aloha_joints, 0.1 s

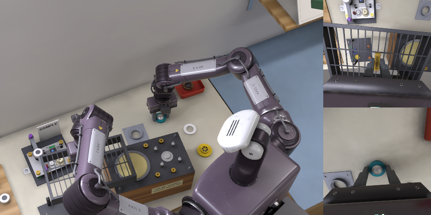R joints 96 28 -125 75 -61 13 -17, 563 -211 17, 0 0 -100, -41 -91 0, 46. L joints 139 36 -134 105 -69 33 -54, 486 215 245, 0 0 -100, -41 -91 0, 14. Torso joints 816. Base. Camera -234 713 1802, 38 -44 -82, -69 -72 7
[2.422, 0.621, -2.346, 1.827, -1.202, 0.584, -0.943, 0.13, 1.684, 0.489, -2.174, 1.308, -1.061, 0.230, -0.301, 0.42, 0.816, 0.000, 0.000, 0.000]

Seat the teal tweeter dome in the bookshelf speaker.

[2.425, 0.622, -2.345, 1.829, -1.204, 0.586, -0.943, 0.00, 1.730, 0.508, -2.157, 1.345, -1.101, 0.241, -0.296, 0.40, 0.817, 0.000, 0.000, 0.000]
